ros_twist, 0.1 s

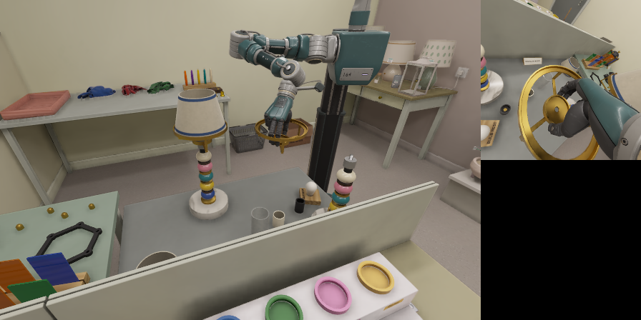R 492 -333 296, -1 -1 -100, 89 -46 0, 61, tips 15 8 124, 24 84 126, 7 84 125, -10 43 56, -22 42 51. Base. Camera 1248 -399 659, -85 -8 -52, -9 100 -1

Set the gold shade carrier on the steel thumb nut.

twist: {linear: {x: 0.148, y: 0.217, z: 0.090}, angular: {x: 0.00, y: 0.00, z: 0.00}}
gripper: {position: 0.047}
thumb: {thumb_x: 0.000, thumb_y: 0.000, thumb_z: 0.000}
index: {index_x: 0.000, index_y: 0.000, index_z: 0.000}
middle: {middle_x: 0.000, middle_y: 0.000, middle_z: 0.000}
ring: {ring_x: 0.000, ring_y: 0.000, ring_z: 0.000}
little: {little_x: 0.000, little_y: 0.000, little_z: 0.000}
cmd_vel: {linear: {x: 0.000, y: 0.000}, angular: {z: 0.00}}
